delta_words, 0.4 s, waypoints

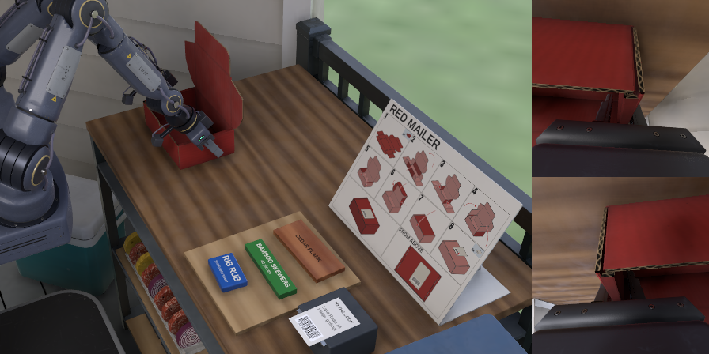R -125 1152 1569, 49 83 26, -47 0 88, 25. L -232 1154 1770, 49 83 26, -47 0 88, 26. Base. Camera 2043, 0 62 78, 100 -1 0

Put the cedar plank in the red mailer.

R left 4 up 13 near 2 tipnear 1 tipleft 2 L left 3 up 14 near 2 tipnear 1 tipleft 2 B500500500
